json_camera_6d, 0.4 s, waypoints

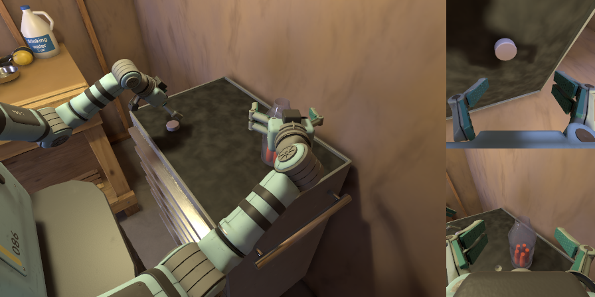R 142 -89 630, 8 -52 85, 100 2 -8, 120. L -181 -151 923, 33 21 92, -58 -72 37, 113. Camera 599, -4 -73 -68
{"right": {"position": [0.142, -0.089, 0.630], "rotation": [-0.030, -0.856, -0.516, 0.996, 0.016, -0.084], "gripper": 0.120}, "left": {"position": [-0.181, -0.151, 0.923], "rotation": [-0.743, 0.659, 0.117, -0.583, -0.723, 0.370], "gripper": 0.113}}

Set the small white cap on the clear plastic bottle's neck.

{"right": {"position": [0.142, -0.089, 0.630], "rotation": [-0.029, -0.856, -0.516, 0.996, 0.016, -0.082], "gripper": 0.120}, "left": {"position": [-0.181, -0.148, 0.939], "rotation": [-0.614, 0.721, -0.322, -0.776, -0.476, 0.413], "gripper": 0.075}}
